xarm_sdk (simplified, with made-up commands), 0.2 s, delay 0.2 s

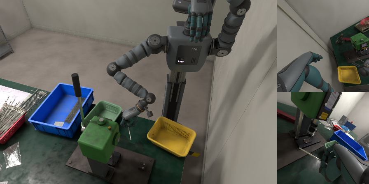R 381 -317 105, 18 -10 -98, 22 -97 14, 0, tips 18 39 106, 19 53 108, 6 45 63, -10 43 55, -22 42 50. L 319 -56 672, 0 0 -100, -100 0 0, 96, tips 15 12 123, 21 -106 124, 4 -106 125, -13 -107 122, -28 -104 102. Camera 1028 -218 1007, -72 -5 -69, -7 100 0
right.set_servo_cartesian([380.5, -316.8, 105.0, 172.1, -8.9, 13.9])
right.set_gripper_position(0)
right.move_thumb(17.8, 38.9, 105.7)
right.move_index(19.4, 53.3, 107.6)
right.move_middle(6.1, 45.1, 62.6)
right.move_ring(-10.0, 43.3, 55.5)
right.move_little(-22.0, 42.0, 50.5)
left.set_servo_cartesian([319.5, -56.4, 671.5, 179.8, 0.1, -90.0])
left.set_gripper_position(850)
left.move_thumb(15.0, 12.0, 123.1)
left.move_index(21.1, -105.6, 124.2)
left.move_middle(4.0, -106.2, 125.3)
left.move_ring(-12.5, -106.9, 121.5)
left.move_little(-28.2, -104.4, 102.2)

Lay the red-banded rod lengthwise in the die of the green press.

right.set_servo_cartesian([405.6, -306.5, 106.0, 166.9, -9.5, 31.4])
right.move_thumb(18.4, 42.5, 104.0)
right.move_index(20.0, 49.5, 105.4)
right.move_middle(6.1, 44.8, 63.0)
right.move_ring(-10.3, 42.7, 55.6)
right.move_little(-21.6, 42.0, 50.4)
left.set_servo_cartesian([319.5, -56.3, 671.6, 179.9, 0.0, -90.1])
